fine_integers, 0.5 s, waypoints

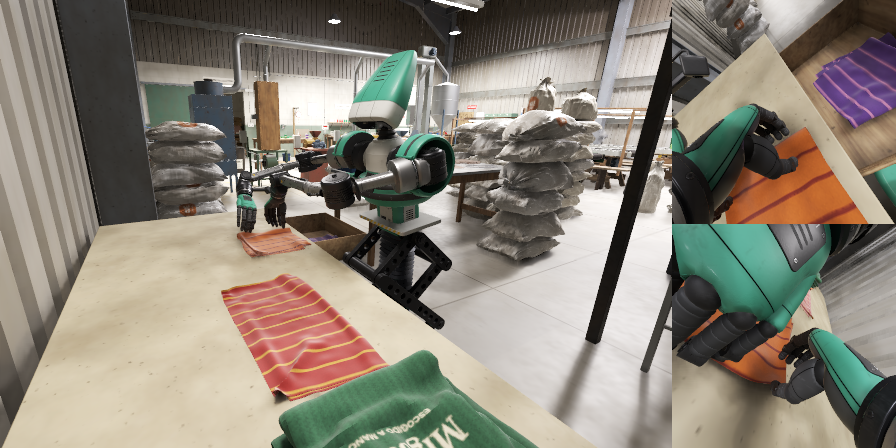R 504 -285 865, 25 16 -95, -1 99 17, 36, tips 15 21 124, 21 72 125, 4 73 126, -13 73 122, -28 75 110. L 360 -295 860, -6 12 -99, -1 99 12, 37, tips 15 -21 125, 21 -72 125, 4 -73 125, -12 -73 121, -27 -75 109. Base. Camera 799 981 1268, -46 -84 -29, -88 48 1
50363,-28474,86474,219,28796,2438,3637,1513,2100,12428,2127,7219,12529,440,7255,12559,-1279,7299,12179,-2791,7490,10955,35999,-29463,86042,164,-30809,-1802,3693,1520,-2057,12481,2081,-7223,12509,449,-7277,12511,-1225,-7289,12130,-2717,-7517,10878,0,0,0

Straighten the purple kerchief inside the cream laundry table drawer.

50406,-26159,92745,104,30192,629,3680,1498,2041,12453,2130,7199,12526,443,7248,12563,-1284,7293,12160,-2797,7503,10955,35430,-27072,92521,139,-31289,119,3742,1511,-2048,12439,2086,-7276,12524,446,-7295,12516,-1243,-7218,12190,-2754,-7525,10926,4,1,0
